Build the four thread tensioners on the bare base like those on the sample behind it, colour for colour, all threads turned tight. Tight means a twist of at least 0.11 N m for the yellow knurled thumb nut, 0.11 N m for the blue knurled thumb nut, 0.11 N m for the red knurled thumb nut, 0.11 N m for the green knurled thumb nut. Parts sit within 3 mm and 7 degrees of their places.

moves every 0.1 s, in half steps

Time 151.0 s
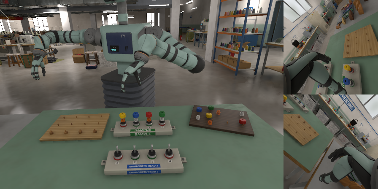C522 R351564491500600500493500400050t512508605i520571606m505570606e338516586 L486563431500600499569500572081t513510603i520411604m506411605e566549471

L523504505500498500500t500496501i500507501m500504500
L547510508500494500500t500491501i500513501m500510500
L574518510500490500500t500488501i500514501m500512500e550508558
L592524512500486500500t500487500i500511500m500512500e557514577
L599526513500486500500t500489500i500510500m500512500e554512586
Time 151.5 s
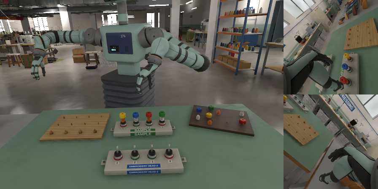C522 R351564491500600500493500400050t512508605i520571606m505570606e338516586 L503568433500600499563501578057t513496605i520428606m505425605e577551483

L599526513500486500500t500495500i500504500m500507500e546512589
L599526513500484498500t500495500i500503500m500505500e536514590
L599526513500484498500t500496500m500501500e528516589
L599526513502486498500t501486499i500507499m500506499e519518586
L599528513502486498500t500498500i500501500m500502500e511520581
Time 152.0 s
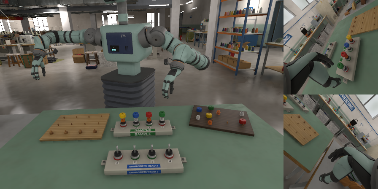C522 R351564491500600500493500400050t512508605i520571606m505570606e338516586 L530576437499600500552500585038t513485604i520435605m505433605e586555508

L597534513500486498500t500490498i500505499m500506499
L595542514500484498500t499504500i500497500m500499500
L588548513500484500500
L582558511500486500500e479532557
L576566510500486498500e472536548
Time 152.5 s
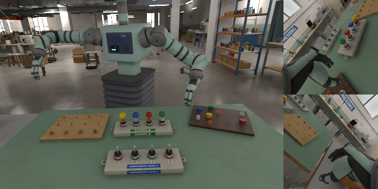C522 R351564491500600500493500400050t512508605i520571606m505570606e338516586 L552588439499600500541501591041t512487604i520433605m505433605e584562527

L568568509500486498500e473532538
L553558507500488498500e477524527
L537540505500492498500e484518516
L517520504
hold
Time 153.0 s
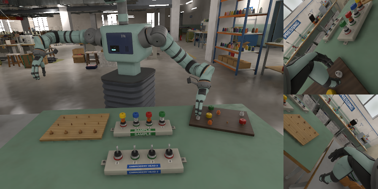C522 R351564491500600500493500400050t512508605i520571606m505570606e338516586 L565601441500600500533500594042t512488604i520433605m505433605e579568534

L500498502500498500500
hold
L500498500t500497500i500503500m500502500
L500508500t500495500i500505500m500504500
L500520500t500495500m500504500
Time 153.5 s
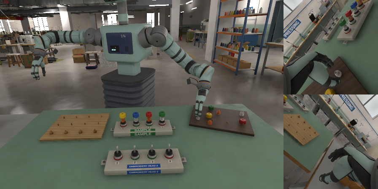C522 R351564491500600500493500400050t512508605i520571606m505570606e338516586 L565603441500600500532500595036t512485604i520436605m505436605e578568534

L498524500t500496500i500505500m500504500
L500522500t500496500i500505500m500504500
L500514500t500496500i500504500m500504500
Lt500496500i500504500m500504500
L500500502t500496500i500504500m500504500
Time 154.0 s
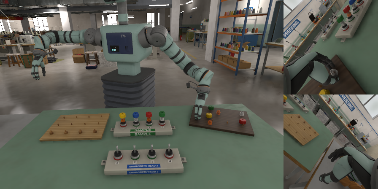C522 R351564491500600500493500400050t512508605i520571606m505570606e338516586 L565608441500600500532500595025t513479604i520443605m505442605e576571534

Lt500496500i500504500m500504500
Lt500496500i500505500m500504500
Lt500496500i500505500m500504500
Lt500496500i500505500m500504500
Lt500496500i500505500m500504500
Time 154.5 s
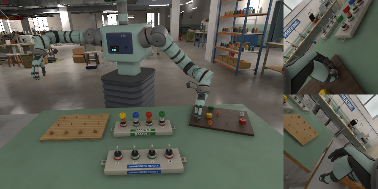C522 R351564491500600500493500400050t512508605i520571606m505570606e338516586 L565608441500600500532500595013t513474605i520450605m505447605e576571535

Lt500501500i500505500m500499500
Lt500498500i500501500m500501500
Lt501493498i500501499m500503499
L502492500t501488497i499502499m500504499
L502486500t501491498i499503499
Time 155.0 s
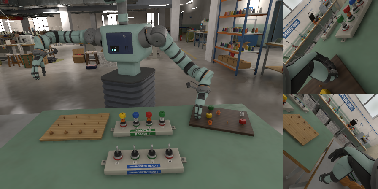C522 R351564491500600500493500400050t512508605i520571606m505570606e338516586 L565607441500600500532500595011t513472604i520450606m506447605e576570534

L500478502t500492497i499504498m500504498
L498466498t500493498
L485444480e518482471
L472426459e525476444
L462426442e522474422
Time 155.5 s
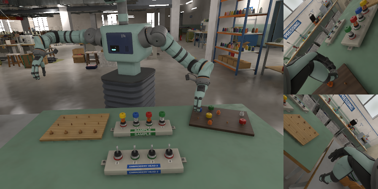C522 R351564491500600500493500400050t512508605i520571606m505570606e338516586 L561594435500600500532500595011t513473604i520451605m506448605e581566528

L452438430e514476409
L445456421e499484401
L442474415t501491497i500503499e483492399
L442488413500502500500t501490497i500504499m499505498e469498401
L442494413t501489496i499504499e459502405
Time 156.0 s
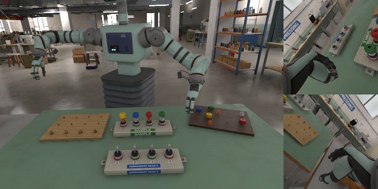C522 R351564491500600500493500400050t512508605i520571606m505570606e338516586 L547586414500600501533499595010t513472604i520451605m506448605e579562501

L440498413i499505499e449502408
L440498413m500506498e442500413
L440498413e436498416
L438500413i499505498e429496419
L438504413
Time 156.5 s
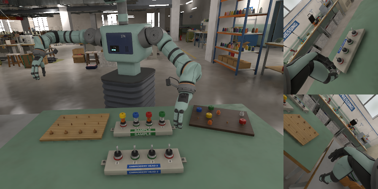C522 R351564491500600500493500400050t512508605i520571606m505570606e338516586 L529586387500600501533499594010t513472604i520451605m505448605e563561477

L441510417
L453516436498500500500
L466516456
L481510478
hold
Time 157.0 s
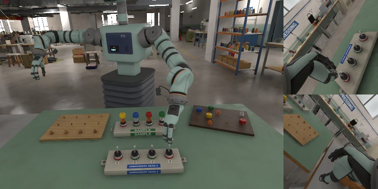C522 R351564491500600500493500400050t512508605i520571606m505570606e338515586 L520589373500600501533499595010t513472604i520451605m505448605e548557464

Lt500491498i499504499m500505498
Lt500493498i499503499m500504498
hold
hold
hold
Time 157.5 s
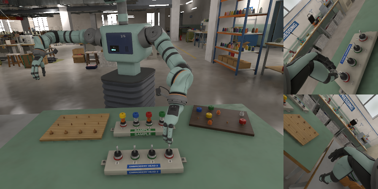C522 R351564491500600500493500400050t512508605i520571606m505570606e338516586 L519590373500600500533500594010t513473604i520451605m505448605e548558464

L500498500
hold
L500498502
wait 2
L499500504
L499502508
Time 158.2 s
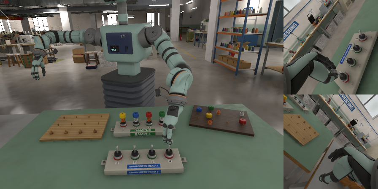C522 R351564491500600500493500400050t512508605i520571606m505570606e338516586 L519590373500600500533500594010t513473604i520451605m505448605e548558464

L499506506
L501510504
L500518502
L500524502
L500520502
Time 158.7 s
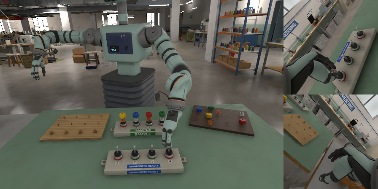C522 R351564491500600500493500400050t512508605i520571606m505570606e338516586 L519596374500600500533500594010t513473604i520451605m505448605e547559465

L500512502
L500508502
L500508502
L502508502
L502508502
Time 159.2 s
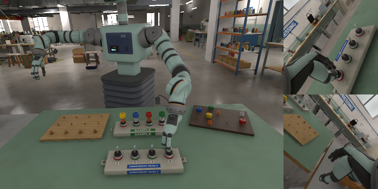C522 R351564491500600500493500400050t512508605i520571606m505570606e338516586 L519599374500600500533500594010t513473604i520451605m505448605e547560466

L500506502
hold
hold
hold
hold
L502496502t500496499i500502499m500502499
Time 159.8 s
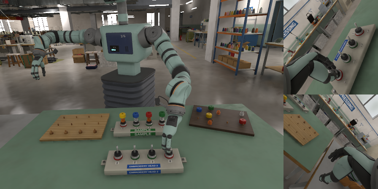C522 R351564491500600500493500400050t512508605i520571606m505570606e338516586 L519600374500600500533500594010t513473604i520451605m505448605e546561466

L502494502t500499500i500501500m500501500
L500490502t500501500i500499500m500499500
L500486502t500502500i500498500m500498500
L500478502t500502500i500497500m500498500
L503466506t500503500i500497500m500497500
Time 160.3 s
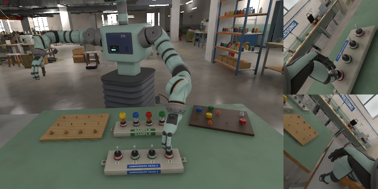C522 R351564491500600500493500400050t512508605i520571606m505570606e338516586 L519597374500600500533500595015t513475604i520449605m505446605e547560465

L515446518t500508500i500489500m500492500
L529436537t500513500i500485500m500486500
L546454560t500514500i500484500m500486500
L561480581m500492500
L568492588
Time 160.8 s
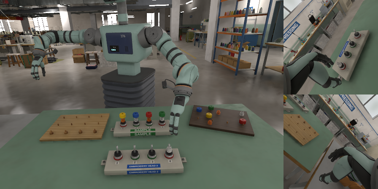C522 R351564491500600500493500400050t512508605i520571606m505570606e338515586 L528586386500600500533500595046t513490605i520431605m505430605e561560475

L570496588m500499500e567510580
L568498588e559508583
L568500588e558502587
L568500588e554498590
L568498590e547496593
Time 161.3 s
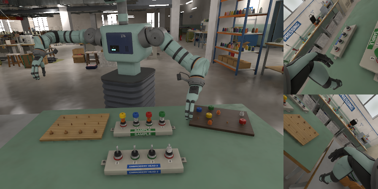C522 R351564491500600500493500400050t512508605i520571606m505570606e338516586 L547586410500600499533500595050t513492604i520430605m505430605e578562498

L568498590e539494594
L568498588e531492595
L568498588e523492596
L568498588e515492597
L568500588e507494596
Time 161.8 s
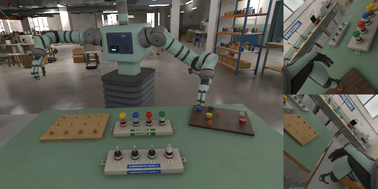C522 R351564491500600500493500400050t512508605i520571606m505570606e338516586 L565586433500600500533500594050t513492604i520430605m505430605e585560524

L568506588
L568518586
L566530584
L561544579e469514573
L556552571e463522559
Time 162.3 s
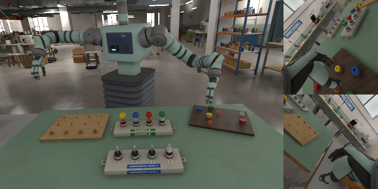C522 R351564491500600500493500400050t512508605i520571606m505570606e338516586 L581591454500600500533500594050t513492604i520430605m505430605e581561548

L542548555
L529536537
L515520518
L505504505500498500500
L500498500
